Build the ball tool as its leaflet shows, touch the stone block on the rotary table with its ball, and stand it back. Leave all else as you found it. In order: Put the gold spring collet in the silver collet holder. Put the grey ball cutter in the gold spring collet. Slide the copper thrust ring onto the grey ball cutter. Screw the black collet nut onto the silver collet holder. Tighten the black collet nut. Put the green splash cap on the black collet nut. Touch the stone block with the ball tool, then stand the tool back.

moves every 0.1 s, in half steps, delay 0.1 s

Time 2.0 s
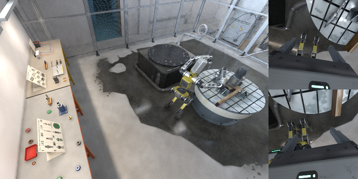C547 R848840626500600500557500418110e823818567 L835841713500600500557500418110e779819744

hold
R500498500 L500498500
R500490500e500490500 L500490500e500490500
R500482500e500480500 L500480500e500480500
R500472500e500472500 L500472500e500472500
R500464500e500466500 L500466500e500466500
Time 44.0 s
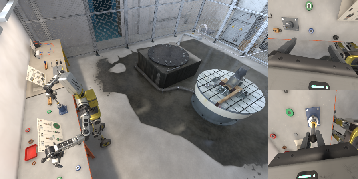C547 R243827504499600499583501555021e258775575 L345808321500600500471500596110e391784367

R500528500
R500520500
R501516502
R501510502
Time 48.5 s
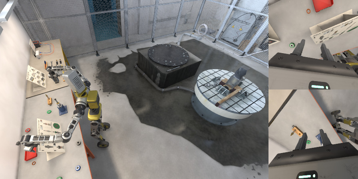C547 R233807580500600500600500496044e300770599 L268807350483598503516500599056e339787364

Re503492498 B492501418
B492500418
B492500419
B492501422
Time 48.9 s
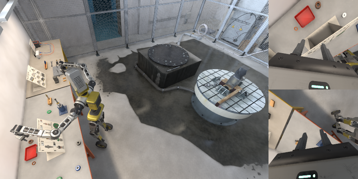C547 R262807608500600500596500472044e332769610 L239807377484598507540500592056e312787373

B493501426
L500500497 B493501430
B494500435
R500500500 B494500441
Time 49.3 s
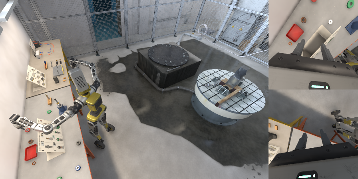C547 R291807626500600500588500452044e360769613 L220807404486598510558500581056e290787385

B495500449
L500500497 B496500457
B497500465
R497500500 B497500474
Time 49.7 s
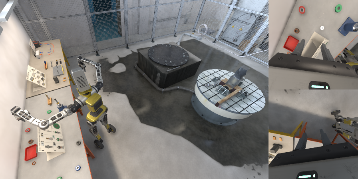C547 R312807634500600500580500440044e378769612 L212807424487598512569500573056e278787395

B498500483
R498500497 L502500496 B499500492
B496500493
R497500500 L499502498 B488500486
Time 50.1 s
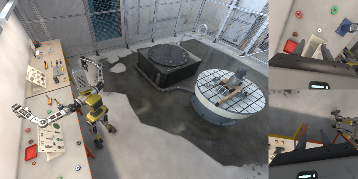C547 R318807635501600500578499437044e383768610 L210807429488598512572500570056e276787398

B478501474
R507498500 L504498499 B467501462
L503498500 B458502452
R504498499 B451502443
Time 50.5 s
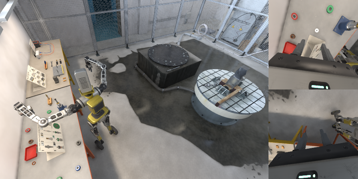C547 R343807631501600500571499430044e406768600 L214807438489598514578500562056e277787400

L501498502 B444503435
R502498499 B439504429
R503498498 B436505424
B434505422
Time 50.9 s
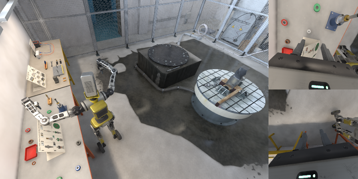C547 R393807617500600500555500416044e447768573 L227807454492598516589500545056e279787404

B433505422
R500500500 B435505424
B438504427
B442504431
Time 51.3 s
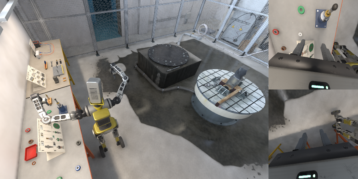C547 R447807585500600500532500405044e485769534 L245807470496598517598500521056e283787408

B448503438
B455502447
R497500502 B463501457
R497500502500500500500 L498502501 B472501468
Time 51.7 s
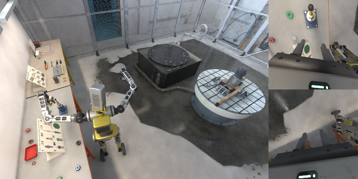C547 R473807562500600500519500402044e507769501 L257807476499598518600500507056e286787410

R497502502 L497502500 B483501479
R495502503 B492500491
L497502502 B493500506
B483499522
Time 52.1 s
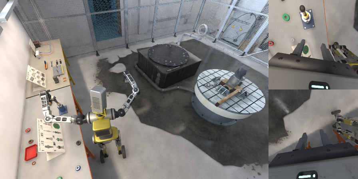C547 R478807556500600500515500401044e510769493 L259807476499598517600500504056e287787408

R498498497 L498500494 B468499538
R497494492 L499498488 B455498552
L500498490 B447497562
R499498498 B442497568
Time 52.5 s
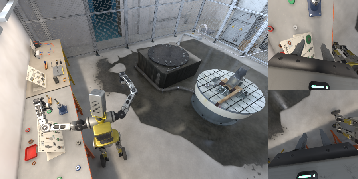C547 R461807546500600500530500404044e502768489 L257807435497598517598500518056e294787373

L502498499 B441497569
B443496567
R500500500 B449497560
B459498549
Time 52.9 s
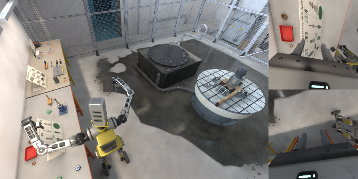C547 R442806528500600500548500412044e493768481 L264807379493598517593500537056e313788326

R501502504 L499500506 B471499535
L497502507 B485499519
R502504506 B499500510
R502504506 L499502508 B514500518
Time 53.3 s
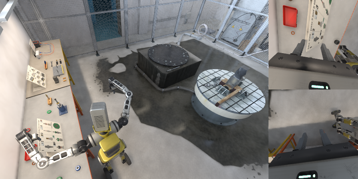C547 R435806522500600500554500416044e490768479 L269807360492598516590500544056e321787311

L498502504 B528501535
R493500500 B539502552
R493500500 B544503561
L497502500 B545502562
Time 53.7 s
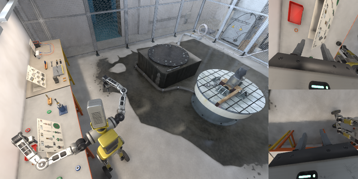C547 R404807532500600500565500424044e465768496 L261807349490598515583500556056e320787307

R499500498 B540502555
R502500499 B531501543
B517501525
R506498498 L504498499
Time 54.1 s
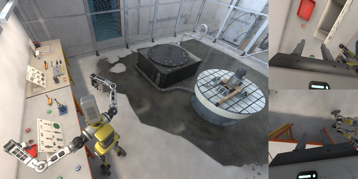C547 R373807537501600500575499433044e439768510 L256808337488598513575500566056e321787303

R509498499 L506496501
hold
hold
hold
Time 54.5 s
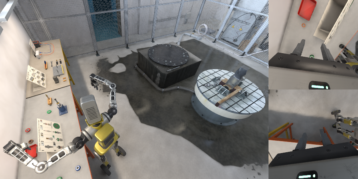C547 R375807537500600500575500433044e440769509 L257807337488598513575500566056e321787303

hold
L500500500
hold
hold
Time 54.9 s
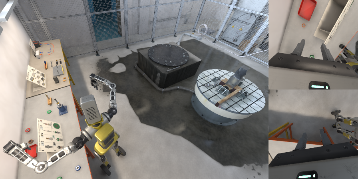C547 R375807537500600500575500433044e440769509 L257807337488598513575500566056e321787303

hold
L486502498501500502500
L472508495
L461536493505500504500
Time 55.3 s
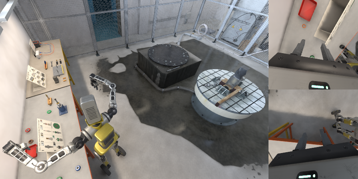C547 R375807537500600500575500433044e439769509 L253809336487598514575500566056e320786304

L454566493506500505500
L453586492507500507500
L455592492508500509500
L460594491510500508500
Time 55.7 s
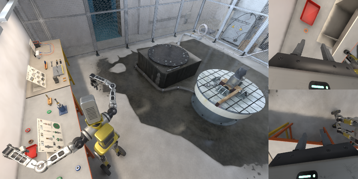C547 R375807537500600500575500433044e439769509 L243827335483596520575500566056e320790303

L461594493508500509500
L465596495508500509500
L471598496507500507500
L473600497507498507500
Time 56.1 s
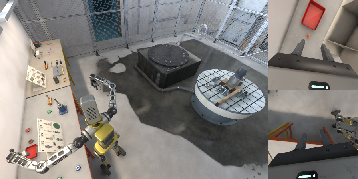C547 R375807537500600500575500433044e439769509 L237845334479595525575500566056e319794304

Re500500500 L476600497508498509500e490520510
L479600498508500509500e486522512
L483600500507500507500e481520518
L484596499507500507500
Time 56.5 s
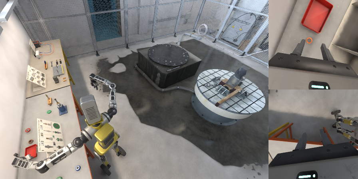C547 R375807537500600500575500433044e439769509 L232867333474592530575500566056e316798307

L486590500507500507500
L490568500506500505500
L493544500505500504500
L497520500
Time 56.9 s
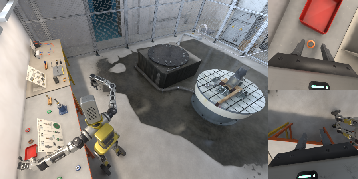C547 R375807537500600500575500433044e439769509 L230882333470589534575500566056e312803313

hold
hold
hold
L499516498
L498530497
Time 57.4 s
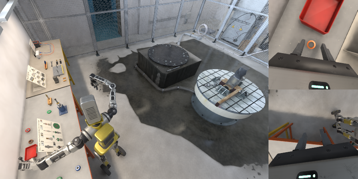C547 R375807537500600500575500433044e439769509 L230883333470589534575500566056e311804313

L498534497e495528513
L498530497
L500520497
hold
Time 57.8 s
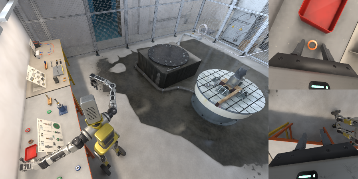C547 R375807537500600500575500433044e439768509 L229890332470589534575500566056e310809316

L498500501
L498500501500500500460
L500500500500500500460
L500500500500500500462
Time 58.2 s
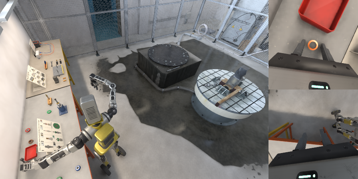C547 R375807537500600500575500433044e439768509 L229890332470589534575500566033e310809316

hold
hold
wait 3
L500484500
L500462500
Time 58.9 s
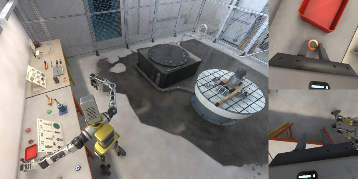C547 R375807537500600500575500433044e440768509 L229890332470589534575500566033e310808316

L500428500
L500404500
L500390500
L501388502
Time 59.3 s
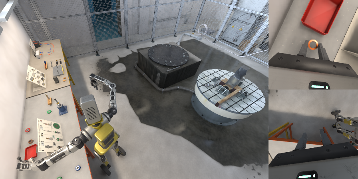C547 R375807537500600500575500433044e439768509 L229873332470589534575500566033e315801308

L501386502499500498500
L498386501
L498388501
L498388501
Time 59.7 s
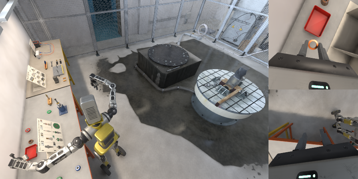C547 R375807537500600500575500433044e439768509 L229845332470589533575500566033e317796305

L498386501
L501386504e494468516
L506390508
L514392517
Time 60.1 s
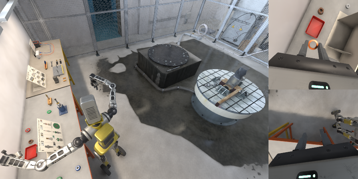C547 R375807537500600500575500433044e439768509 L230821333470589534575500566033e315790308

L534410535
L553432556
L568462570
L578484577
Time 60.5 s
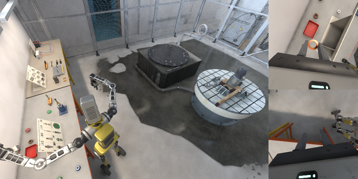C547 R375807537500600500575500433044e439768509 L240806344470589533575501567033e317789306

L582498582
L582502582
L582502582
L583502584502502499500
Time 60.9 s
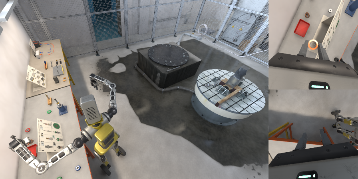C547 R375807537500600500575500433044e439768509 L255805359469589533574501567033e321792302

L583504584
L582504582
L580502583e490482514
L583502584e484472523
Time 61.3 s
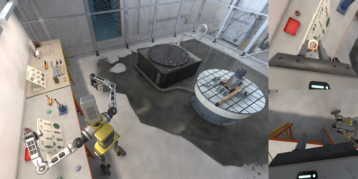C547 R375807537500600500575500433044e439768509 L272805376469589533575501567033e319791304

L583500584e482466527
L582502582e476468536
L580502581e475462544
L582502582e474454554
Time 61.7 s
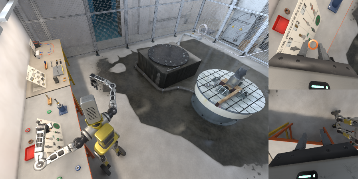C547 R375807537500600500575500433044e439768509 L292805396470589533575501566033e314783311

L582500582
L580500581
L580500581
L580500581e488444588
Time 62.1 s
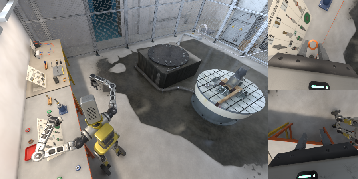C547 R375807537500600500575500433044e439769509 L309805414470589533575501566033e309772327

L580500581e497442594
L580500581e504446600
L580500581e510452605
L580500581e518458607
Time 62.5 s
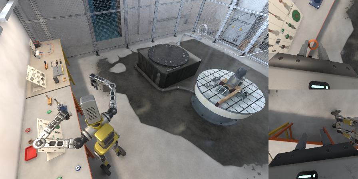C547 R375807537500600500575500433044e439769509 L324805429470589533575501566033e310760349

L580500581e528462607
L580500581e536468604
L580502581e545474603
L578508577e549482598
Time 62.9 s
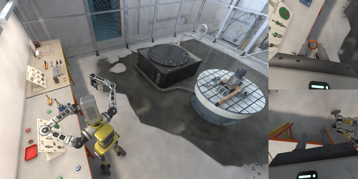C547 R375807537500600500575500433044e439769509 L344806449470589533575501566033e318753373

L570526569e544494588
L556546556e534506574
L531550530
L510542510
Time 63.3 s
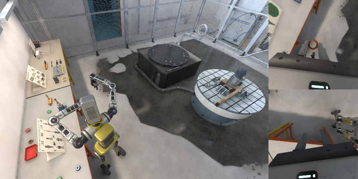C547 R375807537500600500575500433044e439768509 L355813460470589533575501566033e325753389

L499524498
hold
hold
hold
